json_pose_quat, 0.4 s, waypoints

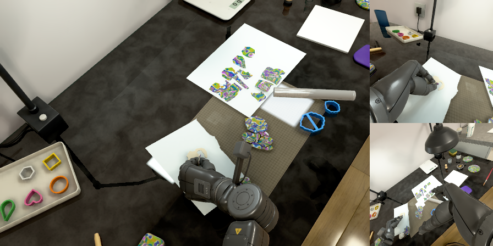R 480 -56 314, 16 76 -63, 88 -40 -25, 96, tips 15 -12 123, 21 106 124, 4 106 125, -13 107 122, -28 104 102. L 559 296 15, 62 -34 -71, -48 -88 0, 0, tips 15 -39 125, 17 -53 126, 6 -44 70, -10 -41 63, -21 -39 57. Camera 253 416 713, 51 -17 -85, -43 -90 -8
{"right": {"position": [0.480, -0.056, 0.314], "rotation": [0.322, -0.785, -0.445, -0.287], "gripper": 0.096, "thumb": [0.015, -0.012, 0.123], "index": [0.021, 0.106, 0.124], "middle": [0.004, 0.106, 0.125], "ring": [-0.013, 0.107, 0.122], "little": [-0.028, 0.104, 0.102]}, "left": {"position": [0.559, 0.296, 0.015], "rotation": [0.093, 0.895, -0.228, 0.373], "gripper": 0.000, "thumb": [0.015, -0.039, 0.125], "index": [0.017, -0.053, 0.126], "middle": [0.006, -0.044, 0.070], "ring": [-0.010, -0.041, 0.063], "little": [-0.021, -0.039, 0.057]}}

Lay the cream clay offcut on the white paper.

{"right": {"position": [0.480, -0.057, 0.314], "rotation": [0.322, -0.785, -0.444, -0.287]}, "left": {"rotation": [0.095, 0.893, -0.234, 0.372], "gripper": 0.013, "thumb": [0.015, -0.027, 0.124], "index": [0.015, -0.068, 0.126], "middle": [0.006, -0.044, 0.074], "ring": [-0.010, -0.041, 0.065], "little": [-0.021, -0.039, 0.059]}}
